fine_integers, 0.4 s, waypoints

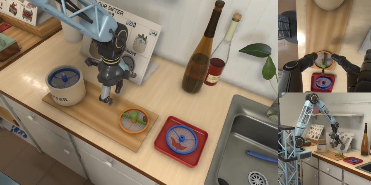R 587 -53 138, -1 0 -100, 100 6 -1, 43, tips 0 -34 176, 30 125 157, 0 32 178, -30 125 157. Camera 157 -358 770, 59 27 -76, 46 -89 4
58693,-5279,13821,-21469,-22829,25,4320,0,-3443,17557,3034,12476,15697,0,3207,17785,-3034,12475,15698

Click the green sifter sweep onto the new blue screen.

58996,-14540,10719,-21518,-22841,35,4304,0,-3459,17551,3034,12466,15707,0,3184,17776,-3034,12465,15708
